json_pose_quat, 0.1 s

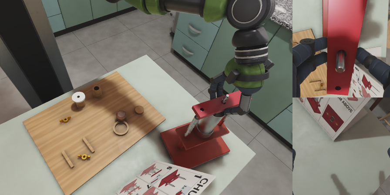R 568 -304 210, 51 38 -77, 78 -59 22, 126, tips 0 -75 146, 12 74 147, -12 74 147. L 652 322 278, -2 0 -100, 96 -29 -2, 33, tips 0 26 145, 12 -24 146, -12 -24 146. Base. Camera 726 -43 677, -42 42 -80, 63 78 8
{"right": {"position": [0.568, -0.304, 0.210], "rotation": [0.050, -0.825, -0.452, -0.335], "gripper": 0.126, "thumb": [0.000, -0.075, 0.146], "index": [0.012, 0.074, 0.147], "middle": [-0.012, 0.074, 0.147]}, "left": {"position": [0.652, 0.322, 0.278], "rotation": [0.008, -0.802, -0.597, 0.009], "gripper": 0.033, "thumb": [0.000, 0.026, 0.145], "index": [0.012, -0.024, 0.146], "middle": [-0.012, -0.024, 0.146]}, "base": [0.000, 0.000, 0.000]}

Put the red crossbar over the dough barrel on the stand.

{"right": {"position": [0.568, -0.304, 0.209], "rotation": [0.051, -0.826, -0.451, -0.335]}, "left": {"position": [0.652, 0.321, 0.259], "gripper": 0.018, "thumb": [0.000, 0.014, 0.141], "index": [0.012, -0.014, 0.143], "middle": [-0.012, -0.014, 0.143]}}
